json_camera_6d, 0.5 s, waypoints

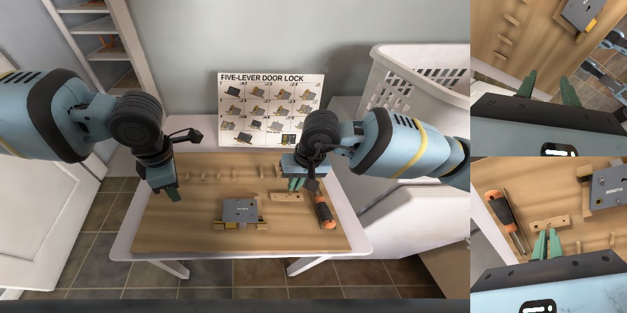R 176 88 501, 0 67 74, -100 1 -1, 7. L -154 80 423, 0 67 75, 34 70 -63, 46. Base. Head 0 48. Camera 1277, 0 -67 -74
{"right": {"position": [0.176, 0.088, 0.501], "rotation": [0.011, 0.740, -0.672, -1.000, 0.007, -0.009], "gripper": 0.007}, "left": {"position": [-0.154, 0.080, 0.423], "rotation": [0.939, -0.259, 0.228, 0.345, 0.699, -0.626], "gripper": 0.046}, "base": [0.000, 0.000, 0.000], "head": [-0.002, 0.838]}

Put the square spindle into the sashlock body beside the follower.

{"right": {"position": [0.068, 0.105, 0.485], "rotation": [0.012, 0.741, -0.672, -1.000, 0.007, -0.010], "gripper": 0.000}, "left": {"position": [-0.154, 0.080, 0.423], "rotation": [0.939, -0.260, 0.227, 0.345, 0.699, -0.626], "gripper": 0.046}, "base": [0.000, 0.000, 0.000], "head": [0.000, 0.838]}
